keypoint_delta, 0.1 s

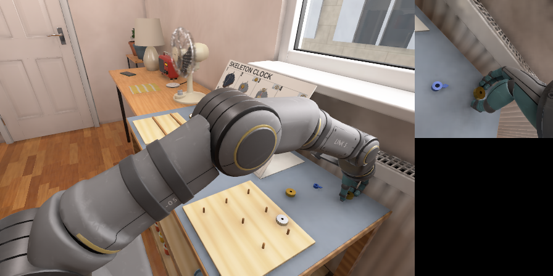R 382 415 428, 0 100 -1, 88 0 48, 35, tips 13 15 104, 20 64 105, 6 63 105. Base. Camera 428, 0 50 87, 100 -1 0

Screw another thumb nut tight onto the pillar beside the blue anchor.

R499500500497500497505500502t500500500i500500500m500500500
